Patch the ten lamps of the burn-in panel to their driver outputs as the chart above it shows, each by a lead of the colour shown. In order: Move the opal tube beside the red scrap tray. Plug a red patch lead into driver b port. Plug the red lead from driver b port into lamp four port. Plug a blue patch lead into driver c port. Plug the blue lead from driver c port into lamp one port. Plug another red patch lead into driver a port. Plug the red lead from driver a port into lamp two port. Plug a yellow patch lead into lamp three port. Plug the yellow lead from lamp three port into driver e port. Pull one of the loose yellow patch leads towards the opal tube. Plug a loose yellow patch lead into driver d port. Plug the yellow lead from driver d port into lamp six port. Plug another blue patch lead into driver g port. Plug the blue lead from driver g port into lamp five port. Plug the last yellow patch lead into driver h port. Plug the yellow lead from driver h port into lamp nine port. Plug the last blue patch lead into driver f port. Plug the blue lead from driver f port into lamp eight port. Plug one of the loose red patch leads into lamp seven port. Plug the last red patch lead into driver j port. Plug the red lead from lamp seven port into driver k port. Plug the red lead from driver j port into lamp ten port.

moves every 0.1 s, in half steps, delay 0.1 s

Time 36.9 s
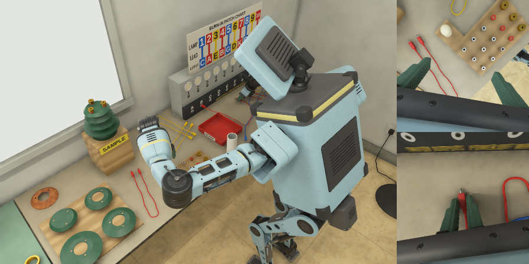C543 R553790633457587526552500585014e648736592 L450741474506597523596500473110e477692391

hold
hold
hold
hold
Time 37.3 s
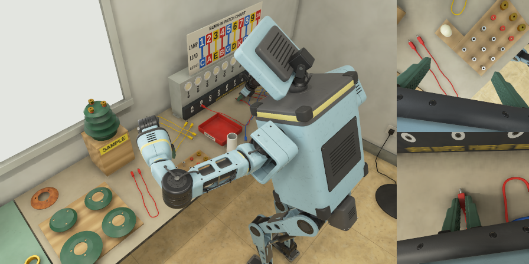C543 R553790633457587526552500585010e648736592 L450741474506597523596500473110e477692391

R500478500e505486507
R498452498500502502500
R489426492502508502500
R477412483500514500500
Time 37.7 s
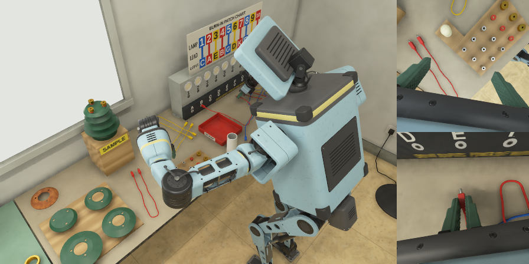C543 R553783633457586526554501584010e649733593 L450741474506597523596500473110e477692391

R462410474500518500500
R449420468500520500500
R435430467502520500500
R428440472502518500500
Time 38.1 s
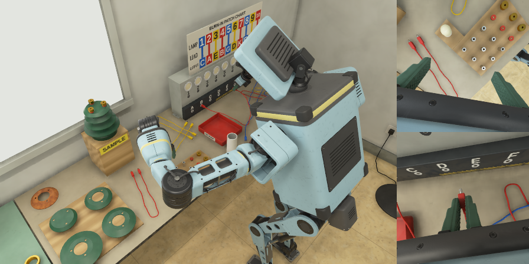C543 R545766628460586532563501577010e642729595 L450741474506597523596500473110e477692391

R429462490500516500500e417480498
R437480512500512500500
R453494521
R472504519
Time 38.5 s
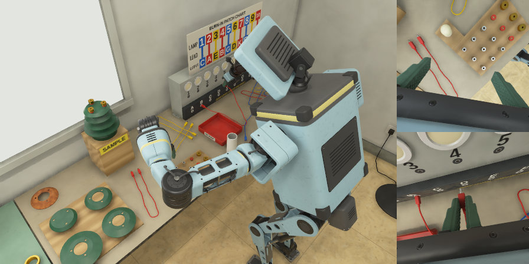C543 R529757626465586537573500569010e624726595 L450741474506597523596500473110e477692391

R488504512
hold
hold
hold
R497500514498500498500
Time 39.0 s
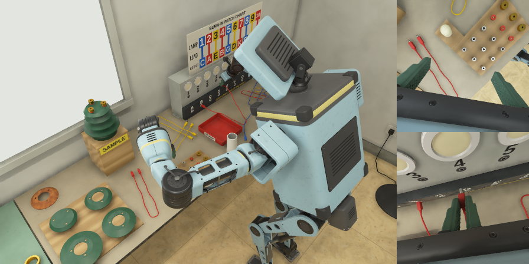C543 R526757628464586537572500569010e620725594 L450741474506597523596500473110e477692391

R495500526498498498500
R491500527498498498500
R488500522
R486500518500498500500
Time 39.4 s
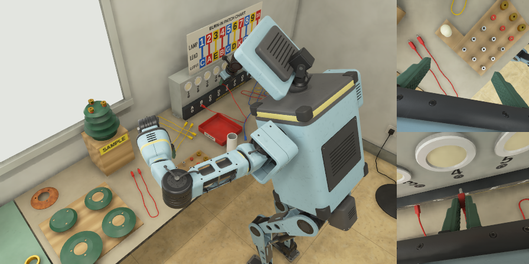C543 R525757632465586536572500570010e617723594 L450741474506597523596500473110e477692391

R489500514
R491498513
R490498510
R488500510
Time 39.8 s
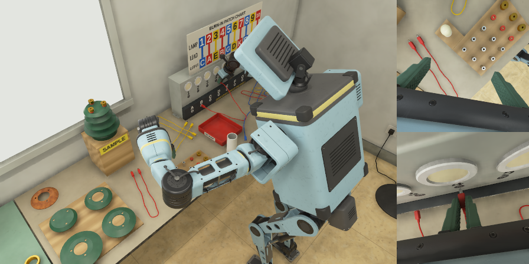C543 R522757636465587536571500570010e614722593 L450741474506597523596500473110e477692391

R489500512
R489498514
R489500514
R491500513
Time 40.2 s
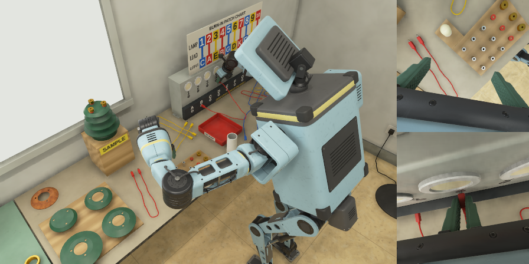C543 R521757637466587535571500570010e611721592 L450741474506597524596500473110e477692391

R494498509
hold
hold
R499500504
R504500499
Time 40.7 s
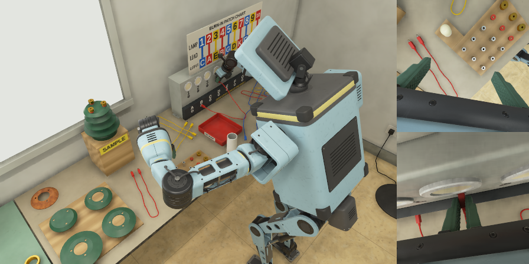C543 R520757638466587535571500570010e610721592 L450741474506597524596500473110e477692391

R505498497
hold
hold
R500498498500500500500
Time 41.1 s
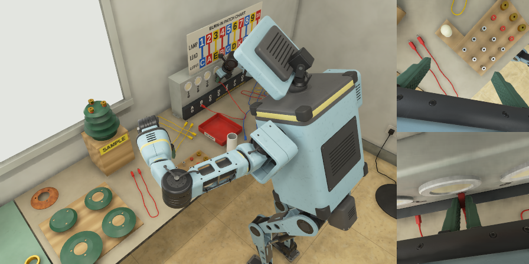C543 R520758638465587536571500570010e611721592 L450741474507597523596500473110e477692391

hold
R502498498
hold
R500500500
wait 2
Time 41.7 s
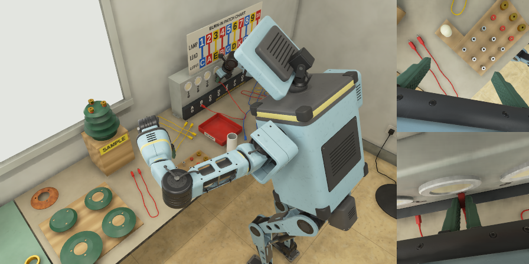C543 R520758638465587536571500570010e611721592 L450741474506597524596500473110e477692391

hold
R500500500500500500514
R500500500500500500511
hold
hold
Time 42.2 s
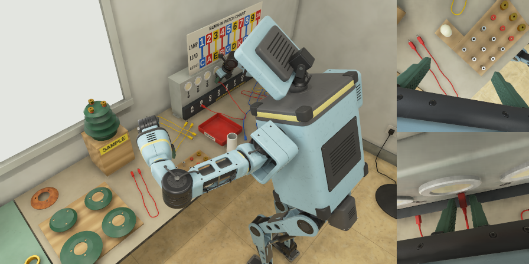C543 R520757638465587536571500570021e611721592 L450741474506597523596500473110e477692391

hold
R510490490
R523474474
R537460456500492498500
